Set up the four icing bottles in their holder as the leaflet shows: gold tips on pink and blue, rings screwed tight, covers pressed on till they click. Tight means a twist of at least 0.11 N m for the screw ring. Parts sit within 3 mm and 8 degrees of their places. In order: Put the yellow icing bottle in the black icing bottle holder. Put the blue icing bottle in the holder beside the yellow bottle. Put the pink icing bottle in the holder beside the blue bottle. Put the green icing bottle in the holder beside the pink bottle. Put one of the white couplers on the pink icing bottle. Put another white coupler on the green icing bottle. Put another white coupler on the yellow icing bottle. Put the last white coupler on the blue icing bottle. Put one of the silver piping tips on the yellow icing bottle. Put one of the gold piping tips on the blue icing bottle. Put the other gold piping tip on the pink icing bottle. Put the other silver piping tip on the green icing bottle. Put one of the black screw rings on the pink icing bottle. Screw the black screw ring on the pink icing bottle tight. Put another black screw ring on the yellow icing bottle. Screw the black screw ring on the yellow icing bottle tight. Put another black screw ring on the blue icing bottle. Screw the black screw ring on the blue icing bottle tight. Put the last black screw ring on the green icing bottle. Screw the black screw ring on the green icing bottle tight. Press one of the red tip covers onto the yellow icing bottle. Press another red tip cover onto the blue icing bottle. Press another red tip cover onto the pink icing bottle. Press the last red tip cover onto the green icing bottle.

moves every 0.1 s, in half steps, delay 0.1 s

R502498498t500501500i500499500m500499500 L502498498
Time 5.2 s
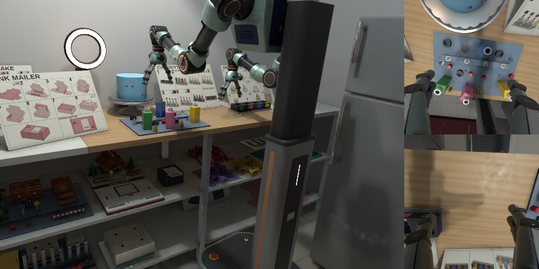C519 R549585682500600500421500438126t500425646i512574647m488574647e596548621 L450562638500600500579500562126t500575645i512426647m488426647e495530578

R498496502t500509500i500491500m500491500
R492492510500502500500t500512500i500488500m500488500
R480484524500508500500t500511500i500489500m500489500
R469476539500516500500t500508499i500490499m500490499
R457466553500524500500t500507500i500489500m500489500
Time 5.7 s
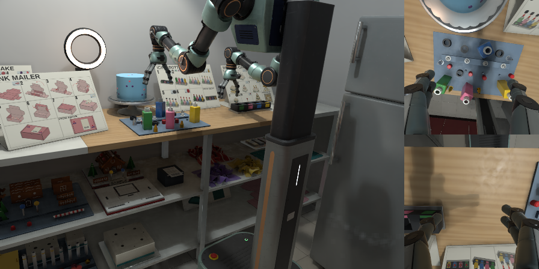C519 R546582685500600500419500441107t500437646i512561647m488561647e594546624 L450562638500600500579500562126t500575645i512426647m488426647e495530578

R451460562502530500500t500506500i500489500m500489500
R453460560502530502500t500506500i500488500m500488500
R461466548500526502500t500507500i500489500m500489500
R474476532500520500500t500508500i500489500m500489500
R484482521502512500500t500508500i500490500m500490500
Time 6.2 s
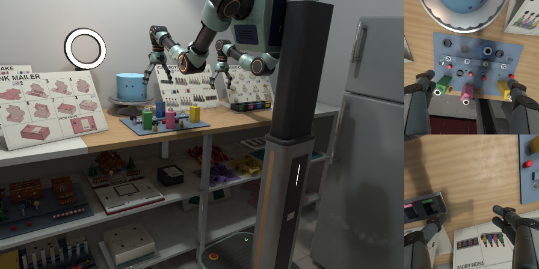C519 R534574700500600499407500463080t500447646i512544647m488544647e583536639 L450562638500600500579500562126t500575645i512426647m488426647e495530578

R490490512502506502500t500509500i500495500m500495500
R495494505500504502500t500509500i500496500m500496500
R498496500t500509500
R500496500t500501500i500496500m500496500
Rt500510498i500489498m500489498
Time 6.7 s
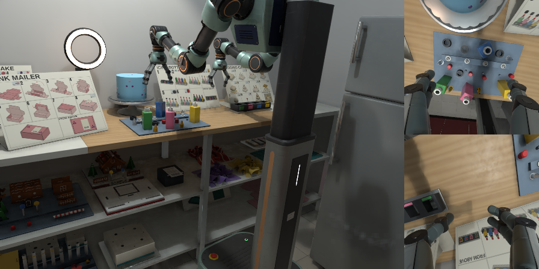C519 R531572703500600500405500468060t500460646i512537647m488537647e581532643 L450562638500600500579500562126t500575645i512426647m488426647e495530578

Rt500504499i500497499m500497499
Rt500513498i500494499m500494499
Rt500498501i500506501m500506501
hold
R503496495
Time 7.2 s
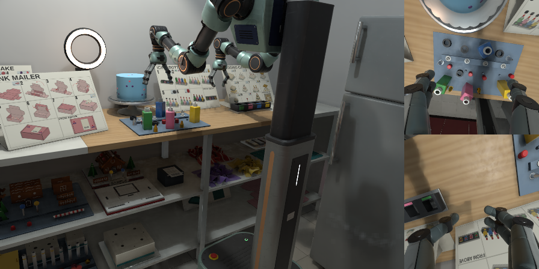C519 R531572703500600500405500468051t500465645i512534647m488534647e581532643 L450562638500600500579500562126t500575645i512426647m488426647e495530578

hold
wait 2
B500500501
B497499508
B493496520
B489494534
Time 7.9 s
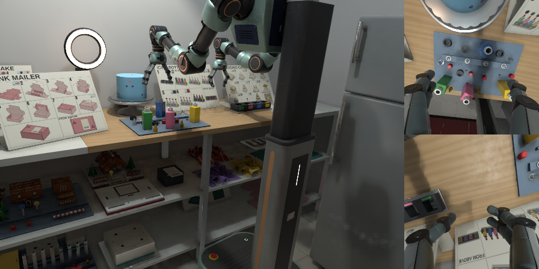C519 R530572702500600500406500466056t500463646i512536647m488536647e580533642 L449562636500600500577500563126t500575645i512426647m488426647e496530575

B485492545
B481490556
B479488565
B477486572
B477486573
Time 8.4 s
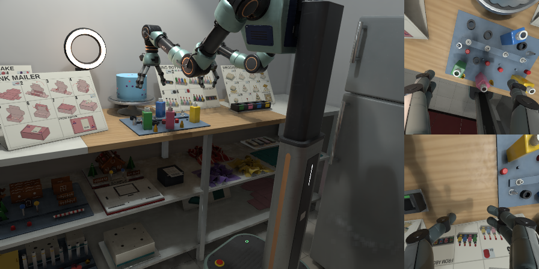C519 R513572687500600500413500451056t500463646i512536647m488536647e573533638 L446562608500600500565500576126t500575645i512426647m488426647e501530557

B475485577
B476486575
B478487569
B480488564
B483490555
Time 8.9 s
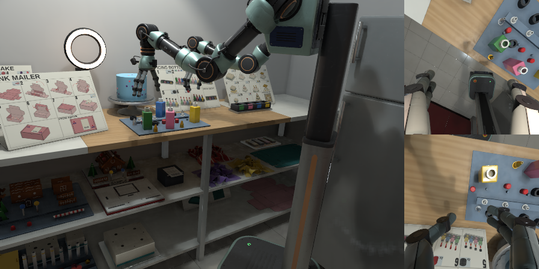C519 R494572660500600500430500429056t500463646i512536647m488536647e564532628 L450562566500600500543500591126t500575645i512426647m488426647e517530532

B486492544
B490495531
B494497517
hold
hold
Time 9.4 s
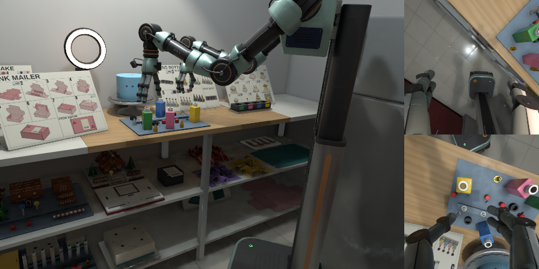C519 R486572644500600500441500419056t500463646i512536647m488536647e561532623 L457562544500600500529500596126t500575645i512426647m488426647e528530520

hold
hold
hold
hold
R511502496500502502500
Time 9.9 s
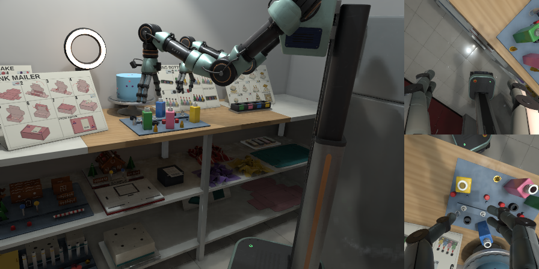C519 R486572644500600500441500419056t500463646i512536647m488536647e561533623 L456562544500600500529500596126t500575645i512426647m488426647e528530520

R519508494500504502500
R525518493501508504500
R531522490501512504500
R540510488500516502500
R546494487500518498500
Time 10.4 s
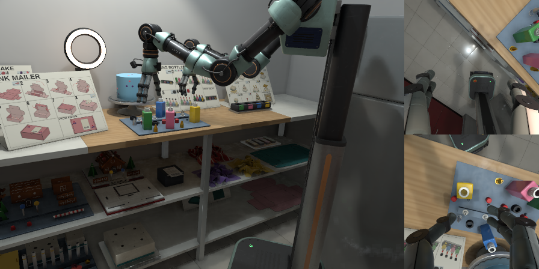C519 R491575643497600500436499423056t500463646i512536647m488536647e567537621 L456562544500600500529500596126t500575645i512426647m488426647e528530520

R540492488499514496500
R529496492499510496500
R518502497499506496500
R508504498500504498500
hold
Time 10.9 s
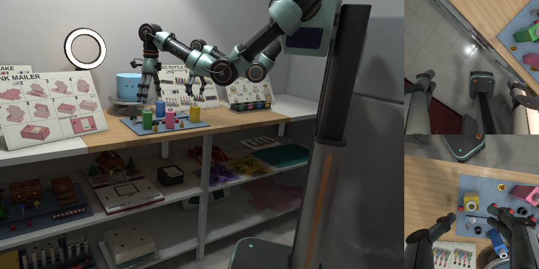C519 R499575640500600500428500431056t500463646i512536647m488536647e572541619 L457562544500600500529500596126t500575645i512426647m488426647e528530520

hold
hold
hold
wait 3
R502512500
R502526500500498500500
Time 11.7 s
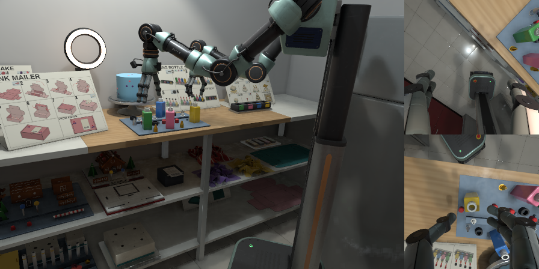C519 R499576640500600500427500432056t500463646i512536647m488536647e573541619 L456562544500600500529500596126t500575645i512426647m488426647e528530520

R502538500
R502548498
R504552497
R504550497
R502540500
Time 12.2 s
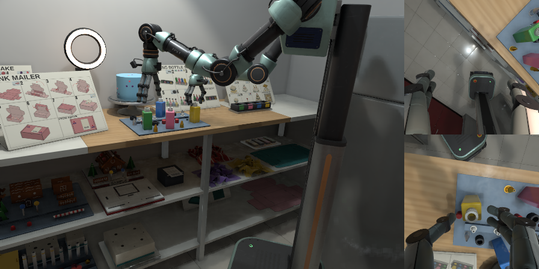C519 R499588640500600500428500431056t500463646i512536647m488536647e575543618 L456562544500600500529500596126t500575645i512426647m488426647e528530520

R502530500
R502518500
R502510500
hold
hold
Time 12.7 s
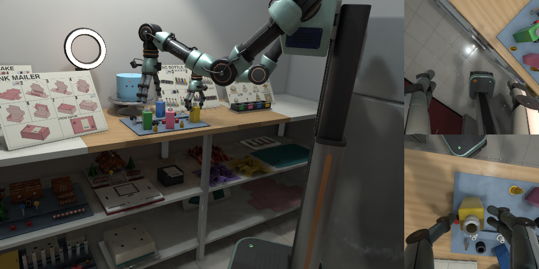C519 R499595640500600500428500431056t500463646i512536647m488536647e576543618 L457562544500600500529500596126t500575645i512426647m488426647e528530520

hold
R502498500500498500500t500505500i500495500m500495500
hold
Rt500505500i500495500m500495500
Rt500506500i500495500m500495500
Rt500506500i500495500m500495500
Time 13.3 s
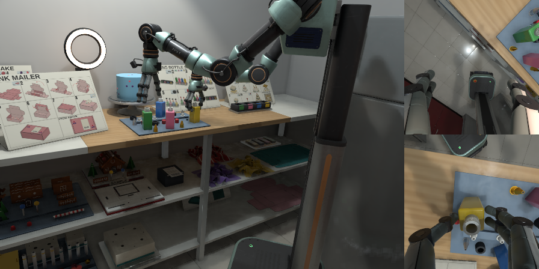C519 R499595640500600500428500430046t500468646i512531647m488531647e576543618 L456562544500600500529500596126t500575645i512426647m488426647e528530520

Rt500506500i500495500m500495500
Rt500503500i500495500m500495500
R504496497t500505498i500496499m500496499
R504484497t500515495i500489497m500489497
R502470500t500525490i500482494m500482494
R505458505t500527489i500480493m500480493
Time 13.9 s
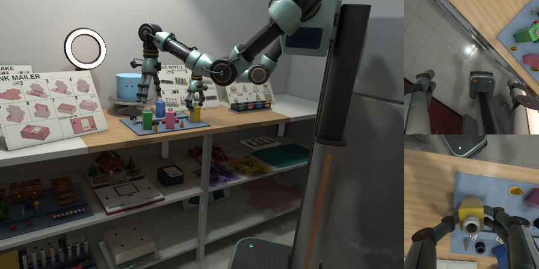C519 R500594640500600500428500430038t500472646i512527647m488527647e576543618 L456562544500600500529500596126t500575645i512426647m488426647e528530520

R513452516500502500500
R530458539500506500500t500526490i500480493
R549466562500514500500
R565472585500528500500
R572474596500542500500
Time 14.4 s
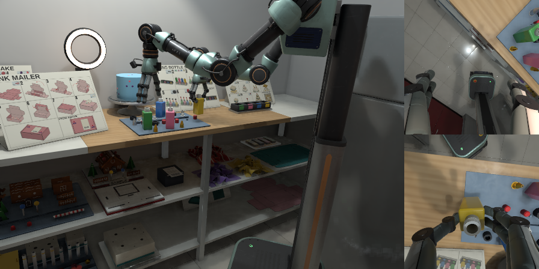C519 R505584648500600500425500434036t500474645i512527646m488526646e580544625 L456562544500600500529500596126t500575645i512426647m488426647e528530520

R575472602500550500500
R572470596500548500500
R574468598500550498500
R573472594500550498500
R562476580500542500500
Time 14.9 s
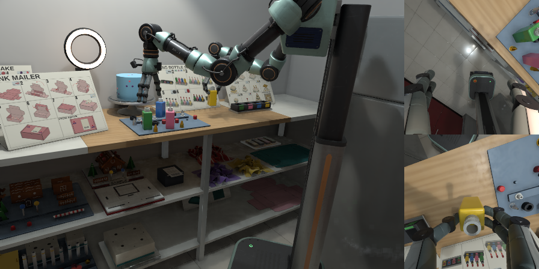C519 R524577675500600500404500471036t500474645i512527646m488526646e598539652 L457562545500600500529500596126t500575645i512426647m488426647e528530520

R549480564500534500500
R535484544500524500500
R523488526500514500500
R512492512500508500500
R507494505
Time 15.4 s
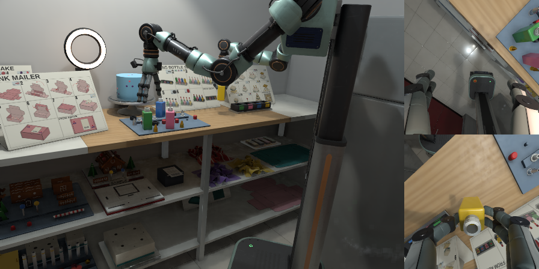C519 R536573691500600500400500500036t500474645i512527646m488526646e612527669 L457562545500600500529500596126t500575645i512426647m488426647e528530520

R504496501500502500500
hold
hold
hold
hold
hold
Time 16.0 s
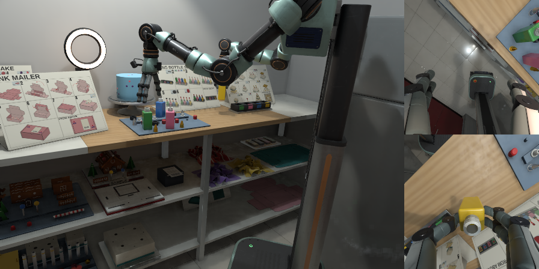C519 R537572692500600499400500502036t500474645i512527646m488526646e612527669 L457562545500600500529500596126t500575645i512426647m488426647e528530520

R501494496
R501494494
hold
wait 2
B501498496
B502493484
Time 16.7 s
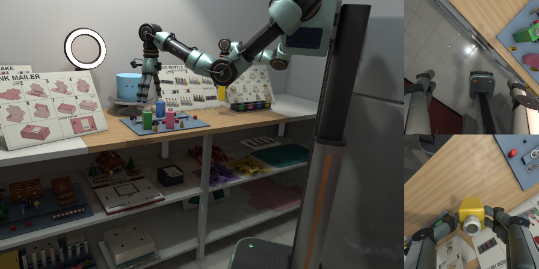C519 R536572691500600499400500502036t500474645i512527646m488526646e612527669 L457562545500600500529500596126t500575645i512426647m488426647e528530520

B505485466
B507477450
B508472441
B508470435
B508470434
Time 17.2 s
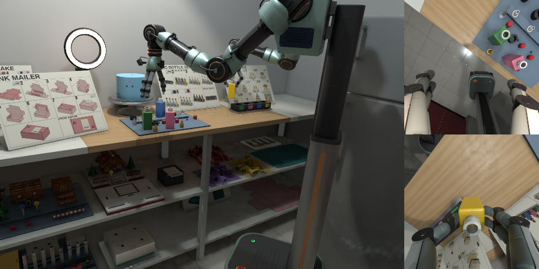C519 R556572709500600500401500515036t500474645i512527646m488526646e628527677 L457562574500600500542500591126t500575645i512426647m488426647e525530541

B507474442
B506478452
B504486468
R496494491502500500500 B502494485
hold
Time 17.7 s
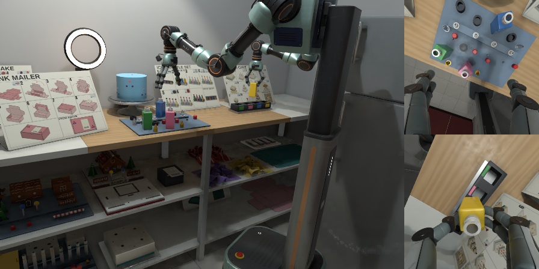C519 R592573732500600499406500535036t500474645i512527646m488526646e655527685 L468562620500600499559501581126t500575645i512426647m488426647e526530572

hold
hold
R504498501
hold
hold
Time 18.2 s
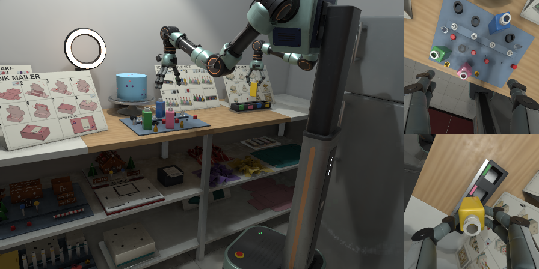C519 R591572730500600500406500535036t500474645i512527646m488526646e655527684 L467562618500600500559500581126t500575645i512426647m488426647e526530572

hold
hold
hold
R511496504500502500500
R525498515500506500500
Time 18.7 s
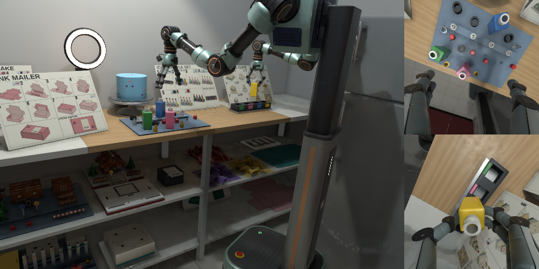C519 R591572731500600500406500535036t500474645i512527646m488526646e655527685 L467562619500600500559500581126t500575645i512426647m488426647e526530572

R543500532500522500500
R560500547502538500500
R575500559502552502500 L502498498
R579502560502558502500
R569502552502552502500
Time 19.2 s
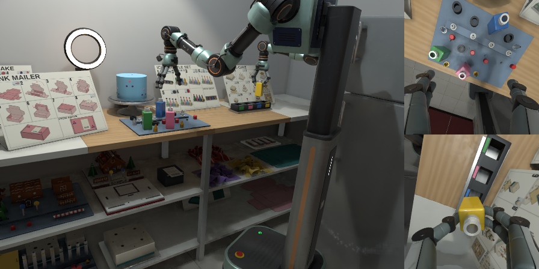C519 R603573741500600500418500557036t500474645i512527646m488526646e664518689 L467562619500600500559500581126t500575645i512426647m488426647e526530573

R550504537500542502500
R530510521500530500500
R514516508500518500500
R504512499502510500500
R502504498502506500500
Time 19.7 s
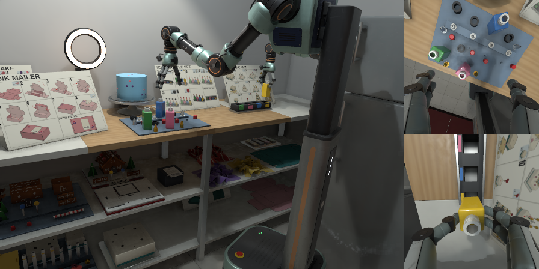C519 R615577751499600500444499583036t500474645i512527646m488526646e668512691 L467562619500600500559500581126t500575645i512426647m488426647e526530572

R501498496
hold
R501496496
hold
Rt500525491i500479493m500479493
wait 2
R497502493
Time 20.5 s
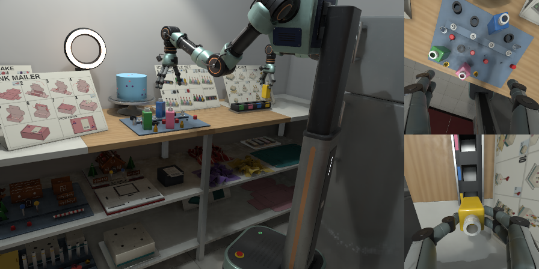C519 R615578751499600501445499584036t500473645i512526646m488526646e668513691 L467562619500600500559500581126t500575645i512426647m488426647e526530573

R492508489500498500500
R492514489
R494520491
R498524492
R501526494
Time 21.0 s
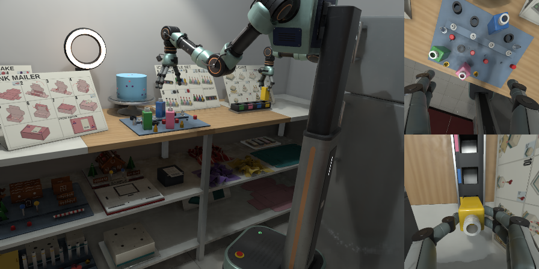C519 R613582750499600501444499583036t500473645i512526646m488526646e666516689 L467562619500600500559500581126t500575645i512426647m488426647e526530573

R501524496
R502524498
R502524498
R499522496
R499520496
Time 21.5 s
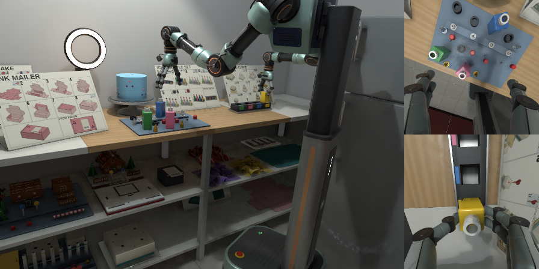C519 R613591750499600501444499583036t500473645i512526646m488526646e663521687 L467562619500600500559500581126t500575645i512426647m488426647e526530573

R501518496
R501510496
R502504498
hold
hold
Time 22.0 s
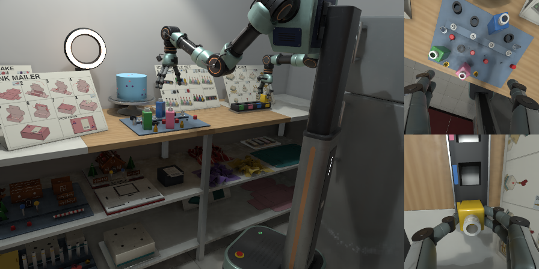C519 R613594750499600501444499583036t500473645i512526646m488526646e661523686 L467562619500600500559500581126t500575645i512426647m488426647e526530573

hold
Rt500519494i500484495m500484495
Rt500507499i500495499m500495499
Rt500499500i500501500m500501500
Rt500498500i500502500m500502500
Rt500497500i500503500m500503500
Rt500496500i500504500m500504500
R501486496t500492500i500507500m500507500
R501470496
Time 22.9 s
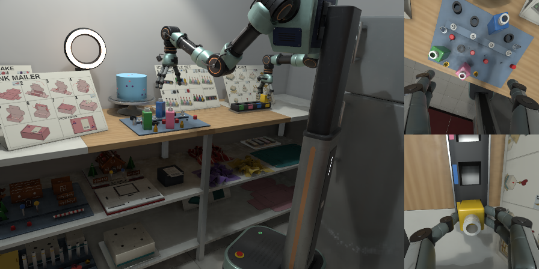C519 R613594750499600501444499583045t500469645i512531647m488531647e661523686 L467562619500600500559500581126t500575645i512426647m488426647e526530573

R501460496500496500500
R500458492500490500500
R502464489500472500500
R504474487500452500500
R503476485500430498500
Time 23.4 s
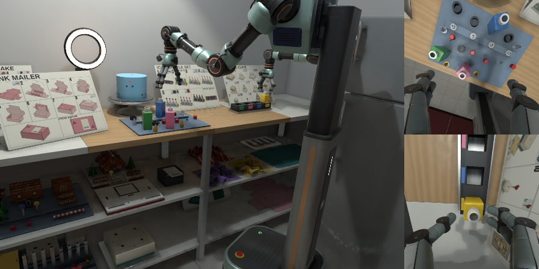C519 R614585748500600501432499574056t500463645i512536646m488535646e666518688 L467562619500600500559500581126t500575645i512426647m488426647e526530573

R503472485500420498500
R503474485498422500500
R502476487498434500500
R502482489500452500500
R502488491500470500500
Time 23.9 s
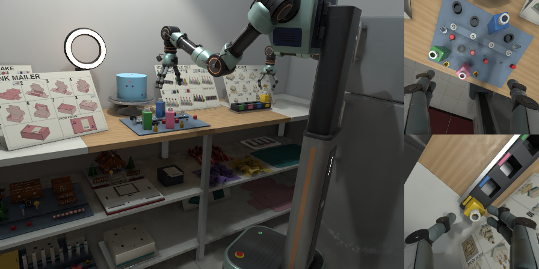C519 R614579746500600500401500517056t500463645i512536646m488535646e670513689 L467562619500600500559500581126t500575645i512426647m488426647e526530573

R501492494500484500500
R501494496500490500500
hold
hold
hold
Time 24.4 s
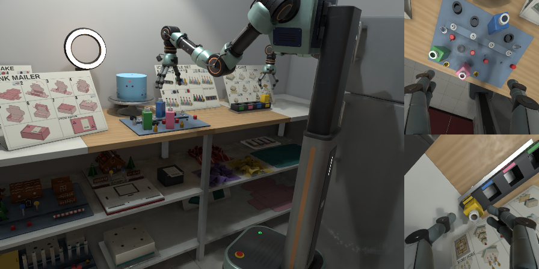C519 R614578745500600500400500505056t500463645i512536646m488535646e672511690 L467562619500600500559500581126t500575645i512426647m488426647e526530573

hold
hold
R502496498
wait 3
B500501502
B501503510
B503505520
R499496494 B504508531
B505511541
